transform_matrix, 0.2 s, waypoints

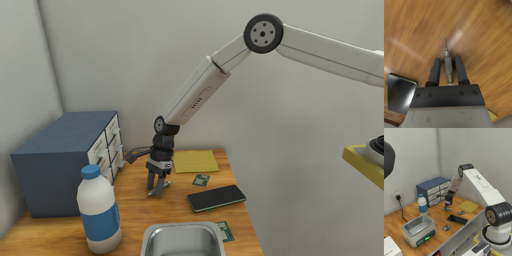R 653 -179 848, 24 24 -94, 70 -72 0, 29. Camera 562 415 1280, -4 -92 -38, -100 5 -2
matrix: 0.675 0.697 0.243 0.653 0.655 -0.717 0.238 -0.179 0.341 -0.002 -0.940 0.848; gripper: 0.029

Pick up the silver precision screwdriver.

matrix: 0.674 0.697 0.243 0.655 0.655 -0.717 0.238 -0.180 0.341 -0.001 -0.940 0.844
